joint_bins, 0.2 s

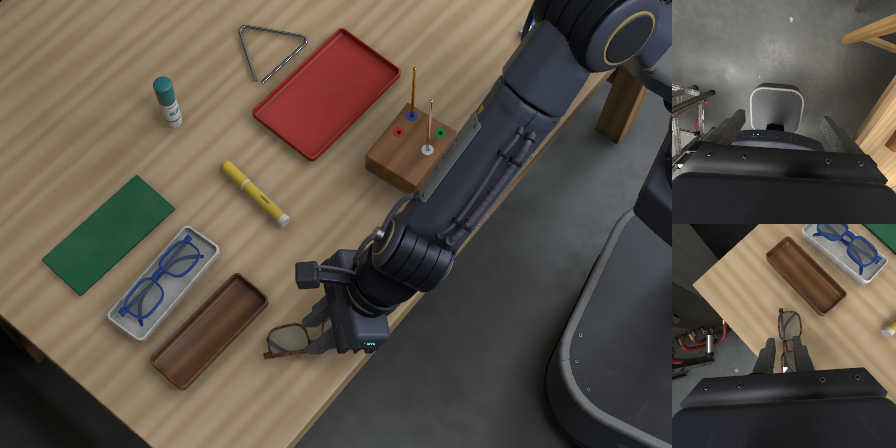R joints 16 31 -15 96 -53 24 64, 507 -509 56, 32 -39 -87, -78 -63 0, 24. L joints -44 29 0 88 -15 78 50, 375 -39 240, 0 0 -100, 0 -100 0, 110. Torso joints 463. Camera 877 -260 1309, -37 -21 -90, -47 88 -2

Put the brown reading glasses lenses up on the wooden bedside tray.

127 132 124 129 125 122 133 56 128 128 128 128 128 128 128 255 128
